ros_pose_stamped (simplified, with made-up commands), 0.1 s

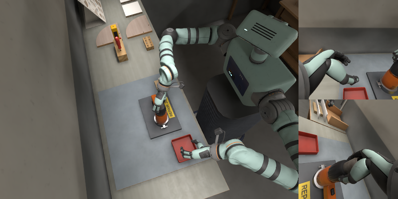R 529 28 1050, 0 0 -100, 76 65 0, 44, tips 12 11 105, 17 68 105, 3 67 105. L 471 265 1090, 24 -67 -71, -94 -34 0, 46, tips 13 -10 104, 18 -69 105, 4 -69 105. Base. Camera 617 421 1894, -4 -47 -88, -96 25 -9
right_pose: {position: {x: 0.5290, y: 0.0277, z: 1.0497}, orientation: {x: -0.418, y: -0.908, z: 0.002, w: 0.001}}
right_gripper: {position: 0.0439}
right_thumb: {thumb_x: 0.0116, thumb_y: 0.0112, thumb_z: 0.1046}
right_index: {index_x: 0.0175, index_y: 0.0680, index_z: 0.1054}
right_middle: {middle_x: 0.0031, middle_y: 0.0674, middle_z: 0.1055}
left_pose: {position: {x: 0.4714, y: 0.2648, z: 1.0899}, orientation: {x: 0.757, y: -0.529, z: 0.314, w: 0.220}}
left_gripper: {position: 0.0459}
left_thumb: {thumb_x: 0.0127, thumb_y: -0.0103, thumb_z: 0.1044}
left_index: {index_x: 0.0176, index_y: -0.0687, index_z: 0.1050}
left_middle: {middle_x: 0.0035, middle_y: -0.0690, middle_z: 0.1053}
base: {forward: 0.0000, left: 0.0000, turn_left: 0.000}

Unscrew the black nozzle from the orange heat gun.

right_pose: {position: {x: 0.5287, y: 0.0283, z: 1.0510}, orientation: {x: -0.199, y: -0.980, z: 0.002, w: 0.005}}
right_gripper: {position: 0.0292}
right_thumb: {thumb_x: 0.0139, thumb_y: 0.0328, thumb_z: 0.1005}
right_index: {index_x: 0.0171, index_y: 0.0533, index_z: 0.1034}
right_middle: {middle_x: 0.0038, middle_y: 0.0581, middle_z: 0.1036}
left_pose: {position: {x: 0.4707, y: 0.2653, z: 1.0899}, orientation: {x: 0.757, y: -0.529, z: 0.314, w: 0.220}}
left_gripper: {position: 0.0458}
left_thumb: {thumb_x: 0.0124, thumb_y: -0.0100, thumb_z: 0.1045}
left_index: {index_x: 0.0181, index_y: -0.0696, index_z: 0.1050}
left_middle: {middle_x: 0.0035, middle_y: -0.0683, middle_z: 0.1048}
base: {forward: 0.0000, left: 0.0001, turn_left: 0.000}
